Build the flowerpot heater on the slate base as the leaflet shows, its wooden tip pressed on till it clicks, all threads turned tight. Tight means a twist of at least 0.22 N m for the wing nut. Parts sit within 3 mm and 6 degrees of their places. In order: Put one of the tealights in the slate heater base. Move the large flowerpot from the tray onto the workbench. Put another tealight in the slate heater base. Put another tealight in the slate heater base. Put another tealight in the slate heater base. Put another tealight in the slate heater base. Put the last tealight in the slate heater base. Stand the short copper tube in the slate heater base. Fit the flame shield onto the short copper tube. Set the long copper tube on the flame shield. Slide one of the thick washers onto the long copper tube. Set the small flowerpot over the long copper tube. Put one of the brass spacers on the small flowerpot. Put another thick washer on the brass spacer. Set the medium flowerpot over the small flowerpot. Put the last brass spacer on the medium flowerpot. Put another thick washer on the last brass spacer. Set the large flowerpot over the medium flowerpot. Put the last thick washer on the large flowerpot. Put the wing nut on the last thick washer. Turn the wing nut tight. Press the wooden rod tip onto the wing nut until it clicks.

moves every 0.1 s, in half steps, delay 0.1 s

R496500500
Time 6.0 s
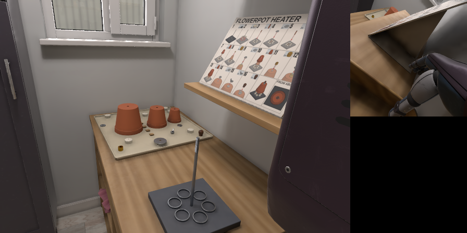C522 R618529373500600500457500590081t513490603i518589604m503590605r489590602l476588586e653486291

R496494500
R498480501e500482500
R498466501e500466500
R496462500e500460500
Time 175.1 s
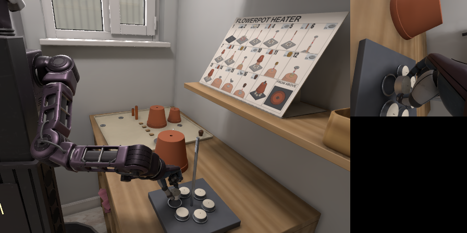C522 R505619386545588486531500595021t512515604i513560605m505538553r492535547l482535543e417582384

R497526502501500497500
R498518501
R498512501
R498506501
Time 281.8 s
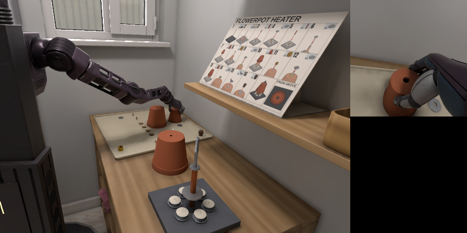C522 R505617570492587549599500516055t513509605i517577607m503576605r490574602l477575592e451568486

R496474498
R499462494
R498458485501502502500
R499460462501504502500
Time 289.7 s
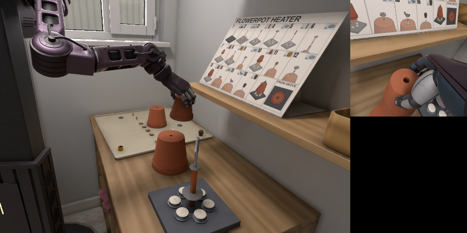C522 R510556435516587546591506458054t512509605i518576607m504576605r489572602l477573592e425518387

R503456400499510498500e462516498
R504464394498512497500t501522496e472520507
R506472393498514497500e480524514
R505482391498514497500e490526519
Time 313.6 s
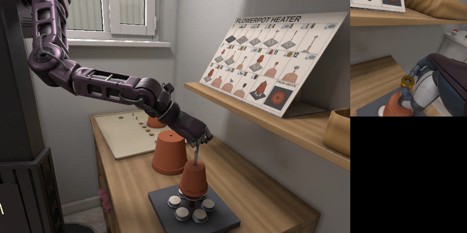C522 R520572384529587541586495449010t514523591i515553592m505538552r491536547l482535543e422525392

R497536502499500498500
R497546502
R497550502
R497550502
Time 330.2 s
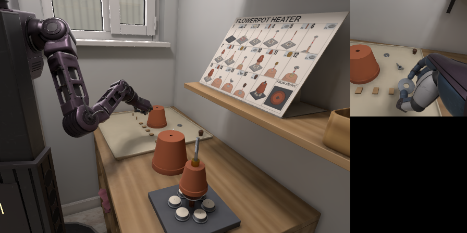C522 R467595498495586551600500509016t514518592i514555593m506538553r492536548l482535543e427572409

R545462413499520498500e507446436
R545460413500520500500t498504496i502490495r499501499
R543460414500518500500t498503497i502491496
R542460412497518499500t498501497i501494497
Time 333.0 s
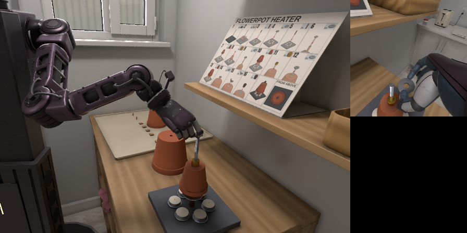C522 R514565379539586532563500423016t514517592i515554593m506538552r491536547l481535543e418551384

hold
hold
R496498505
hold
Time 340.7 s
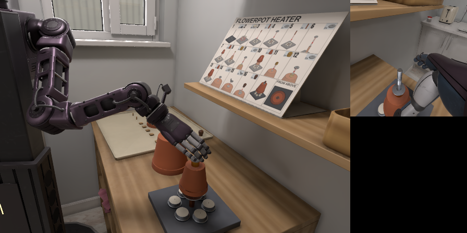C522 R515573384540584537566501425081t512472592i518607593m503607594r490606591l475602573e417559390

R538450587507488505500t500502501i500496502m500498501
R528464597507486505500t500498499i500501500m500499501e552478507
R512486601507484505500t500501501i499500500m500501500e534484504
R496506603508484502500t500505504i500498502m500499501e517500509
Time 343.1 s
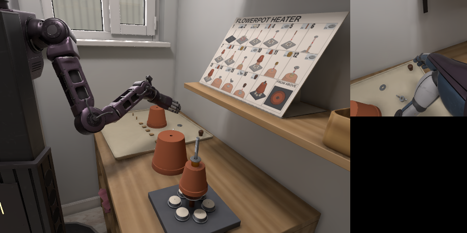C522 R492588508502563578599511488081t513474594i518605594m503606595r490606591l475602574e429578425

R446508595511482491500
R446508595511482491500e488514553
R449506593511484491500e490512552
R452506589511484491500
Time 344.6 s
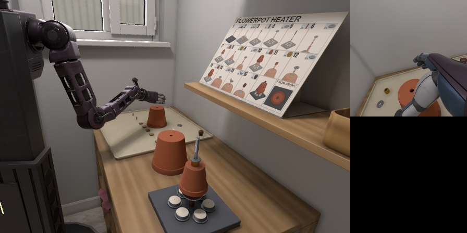C522 R471591546490550586599500512081t513474594i518605594m503606595r490606591l475602574e421584447

hold
hold
R508512507
R519526512
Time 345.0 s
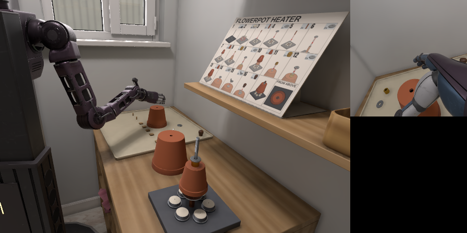C522 R472591546490550586599500512081t513474594i518605594m503606595r490606591l475602574e421584447

R526538517
R527542519498502501500
R519542512
R510538506
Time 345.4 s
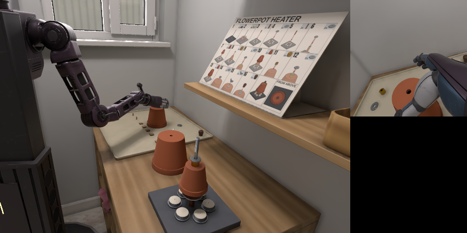C522 R477599550490550586599501511081t513474594i518605594m503606595r490606591l475602574e424583450

R504536502
R500534500
R497536499
R498536501
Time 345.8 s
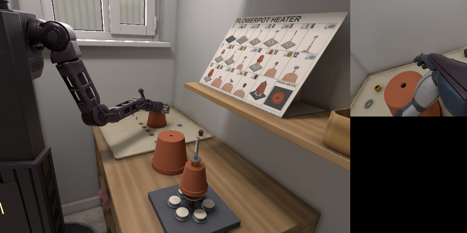C522 R478607550490550586599501511081t513474594i518605594m503606595r490606591l475602574e424583452

R498534501
R499528498
R499516498
R497506499
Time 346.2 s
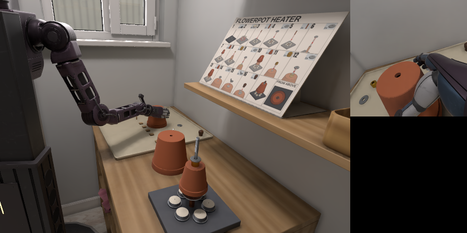C522 R478614550490550586599501511081t513474594i518605594m503606595r490606591l475602574e423583453

hold
hold
hold
R498500501501500497500t500505504i500492505m500494504r500496503l501495505
R498502501
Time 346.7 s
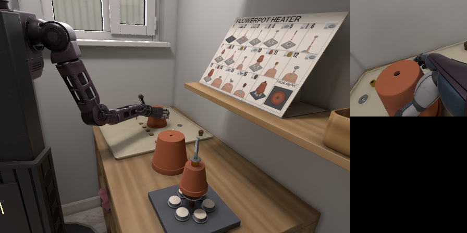C522 R478614550490550586599500511081t513474594i518605594m503606595r490606591l475602574e423583454

Ri500493505m500494504r500496503l501496504
Ri500495504m500495504r500497503l500496504
Rt500501500i500494503m500495503r500497503l500496504
Rt500502500i500490504m500494503r500496503l500495504
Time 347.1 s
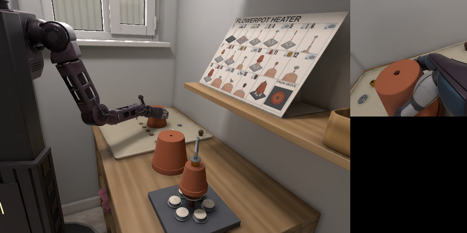C522 R478615550491550586599499511081t513479598i518596601m503598601r490601596l476596580e423583454

Rt500504502i500492503m500494503r500495503l500496503
Ri500497502m500495503r500494503l500493505
Rt500504502i500501499m500495502r500495503
Rt500504502m500495501r500495503l500495503
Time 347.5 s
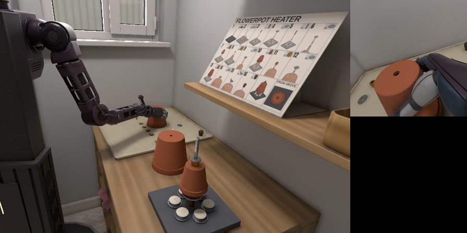C522 R478615550491550586599499511081t513483600i518590604m503592605r490595600l476589585e423583454

Rt500504502m500499500r500496502
Rt500504502i500502499r500495501l500497501
Rt500504502i500503499r500495500l501500500
Rt500504502r500497500l500501499
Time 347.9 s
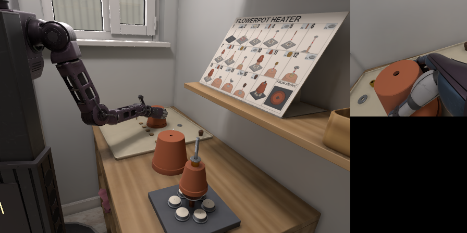C522 R478615550491550586599499511081t512487602i518592602m503591604r490589602l476584588e423583454

Rt500508502i500498501m500497501l500502499
Rt501527503i500487503m500491501r500497501
Rt502545500i499478504m500486501r500495502
Rt502548497i499478503m500483501r500491502
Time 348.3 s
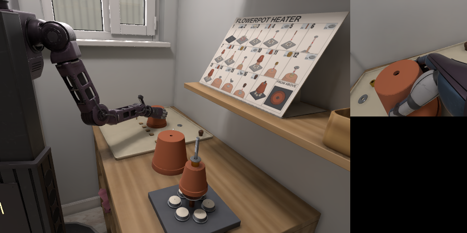C522 R478615550491550586599499511081t513491603i518589603m503591605r490590601l476586587e423583454

Rt501548497i499476504m500478500r500489502l500498501
Rt501551497i499473505l500496502
Rm501478501
Rt501552497i499474504m501479501r501490502
hold
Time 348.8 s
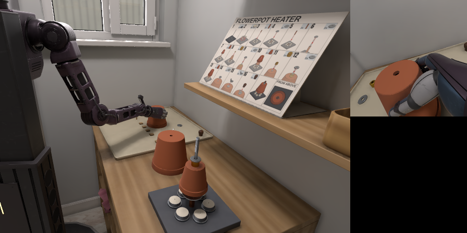C522 R478614550491550586599499511081t513491604i518589604m503590605r489588602l476583588e423583454

R498494504
R498478504
R500464500
R500454491
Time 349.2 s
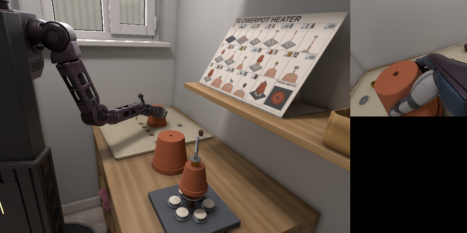C522 R478612550491550586599499511081t512492604i517589604m503590605r489588602l476582588e422583454

R505450472500500500500e518496467
R511446450499502503500e521494449
R518442430499506503500e521492435
R523438418499508503500
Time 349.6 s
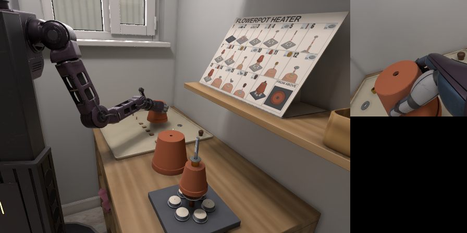C522 R480602543491551586600501510081t512492604i517589604m503590605r489588602l476582588e425583447

R524434413498506504500
R523434411498506504500
R524436408498506504500
R524440408498508504500
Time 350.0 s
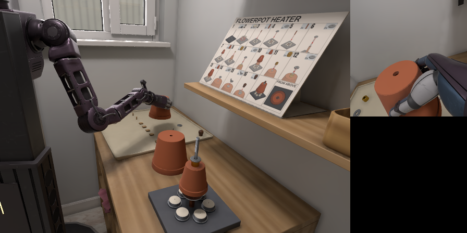C522 R486589525494552585600504504081t512492604i517589604m503590605r489588602l476582588e429580432

R524444404t501551498r501489502
R523450402498504501500e515454413
R521456399e512444408
R520462397e506436405
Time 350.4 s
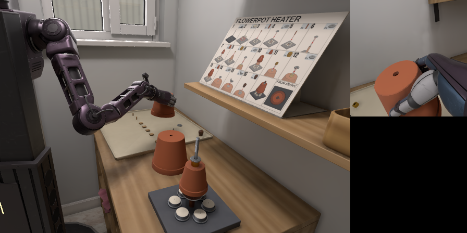C522 R491579504497554584600505500081t512491604i517589604m503590605r489588602l476582588e432572415

R520468394500498500500e499428404
R520472394e488430415
R519476395499498498500e477436428
R518480393497498499500e468448440
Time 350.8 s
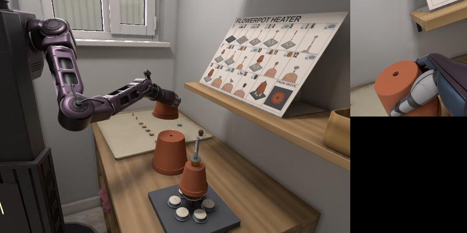C522 R496572482496554584600506501081t512491604i517589604m503590605r489588602l476582588e431558395

R519478392497498499500i499475504e463462454
R518478393e461482472
R519476392499498498500e463502487
R520476394e471518502
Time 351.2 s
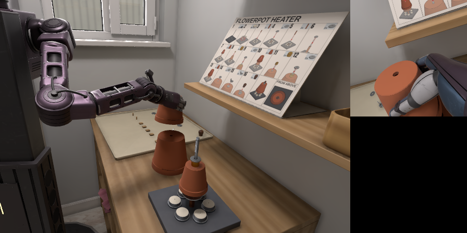C522 R500568459495555583600505503081t512491604i517589604m503589605r489588602l476582588e424550385

R523474399e487526514
R528470404499500498500e503528521
R531468409501510497500e511528524
R531468416502524496500e507528524
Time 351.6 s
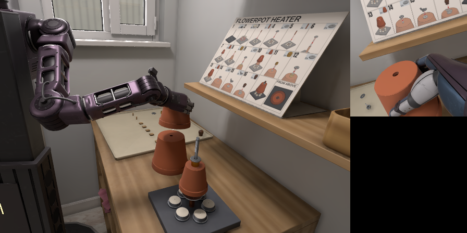C522 R506562437496556583600504503081t512491604i517589604m503589605r489588602l476582588e420555387

R532466422502534496500e507524524
R535462425502538496500e513514518
R542460428502540496500e516498505
R544460431502540496500e523496503
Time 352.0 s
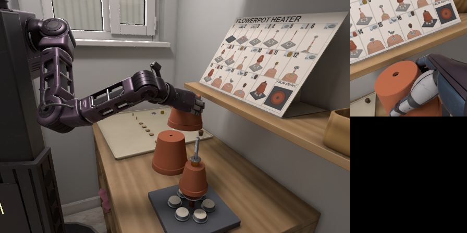C522 R514555420517554583598501479081t512491604i517589604m503589605r489588602l476582588e421559391

R544458431502538496500e528498509
R543460434504538495500t501550499i500476504r501489502
R536464445502532496500
R526472460502526496500
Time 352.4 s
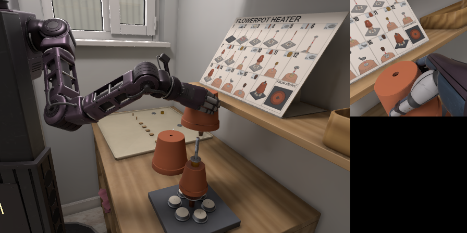C522 R524548405540551576589500454081t512491604i517589604m503589605r489588602l476582588e426558392

R515482478502516499500
R507490492
hold
hold
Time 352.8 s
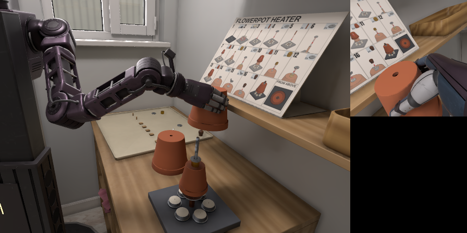C522 R527545400547550573584500446081t511491603i517589604m503589605r489588602l476582588e428556391

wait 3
R496496505
R494496506
hold
Rt503550499i499477504
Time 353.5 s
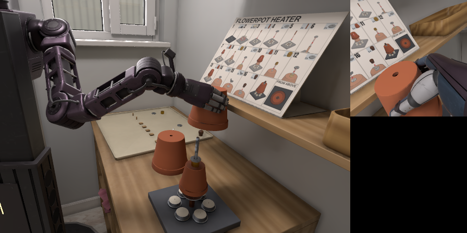C522 R527545400547550573584500446081t511491603i517589604m503589605r489588602l476582588e428556391

hold
hold
R489496485501502497500
R480496468502502496500
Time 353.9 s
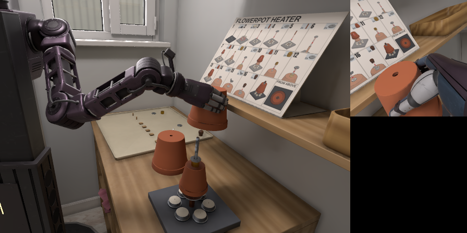C522 R527545400547550573584500446081t512491603i517589604m503589605r489588602l476582588e428556391

R469496449503500498500
R463498436505500497500
R463508431505502497500
R468518440504502495500
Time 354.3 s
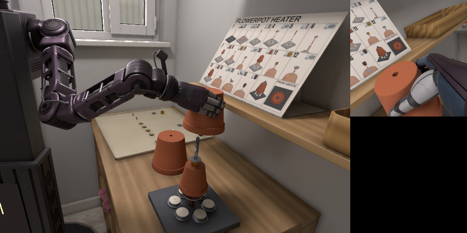C522 R522545390548548574584499446081t512491603i517589604m503589605r489588602l476582588e423555388

R477538463
R488556486
R495566498t501549499i500478504m501480501r501489502
R498564501
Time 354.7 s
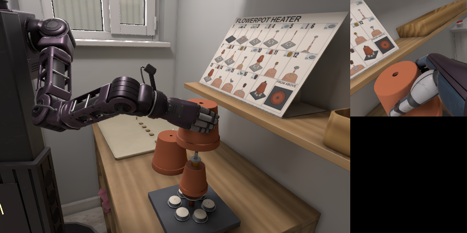C522 R518553381550545574583499445081t512491603i517589604m503589605r489588602l476582588e419558389

R498564501e505524525
R497562502e508524526
R497552502
R497540502
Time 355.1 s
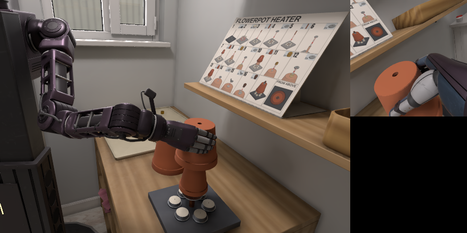C522 R518567381549545574584499445081t512491603i517589604m503589605r489587602l476582588e419563394

R497520502
R497504502
hold
hold
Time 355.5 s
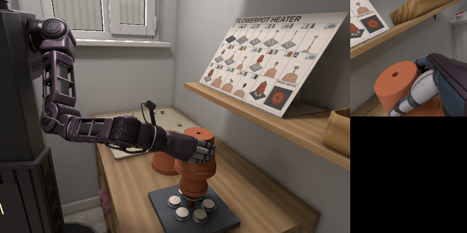C522 R518573381549545574584499445081t512491603i517589604m503589605r489587602l476582588e419565396

R497498502
R496502500
R496506500
R497506502
R497508502501500497500
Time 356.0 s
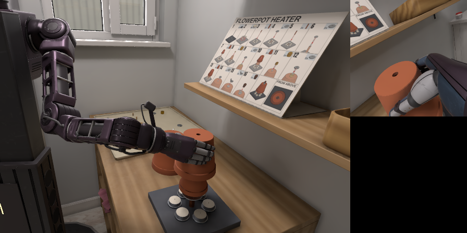C522 R518574381549545574583499445081t512491603i517589604m503589605r489587602l476582588e419565396

R497508502
R497508502
R498508501t500549499i499479504r502488502
R498508501
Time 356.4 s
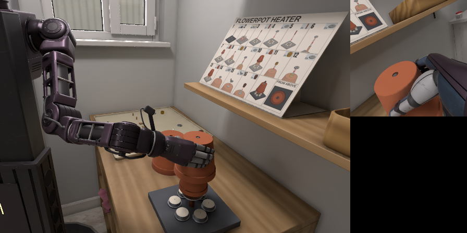C522 R518576381550545574583498445081t512491603i517589604m503589605r489587602l476582588e420566397

R497508502
R497504502
hold
hold
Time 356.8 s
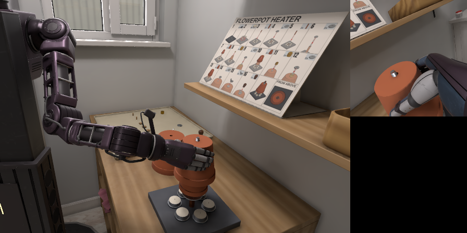C522 R518578381550545574583498445081t511491603i517589604m503589605r489588602l476582588e420566397

R497512502
R497530502
R497542502503500501500
R498544501
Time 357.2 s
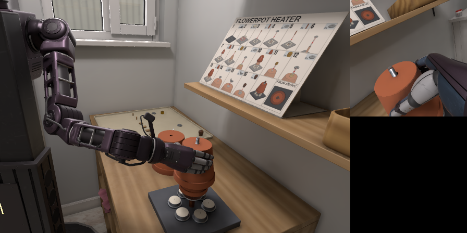C522 R518582381550545574584498445081t511491603i517588604m503589605r489588602l476582588e420567398

R497534499t502548499i500480503m501479500
R496524500
R498516501
R499512503
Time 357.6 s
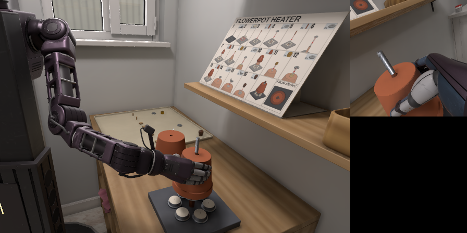C522 R517589381550544575584499445081t511492604i517587605m503587606r490586603l476582588e422567400

Rt503548499m501481500r500489502
R498500501
hold
hold
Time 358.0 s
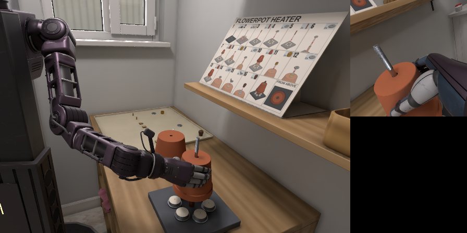C522 R517591381550544575584499445081t511492604i517587605m503587606r490586603l476582588e423568401

Rt501524503i500491502m500491500r500495501
R498496501t499500500i499500500m500500501r500500499
Rt500498499i500502499m500502499r500502500l500502499
Rt500496498i500504499m500504498r500504499l500505497
Rt501493496i501511494m500510494r500507497l500510494
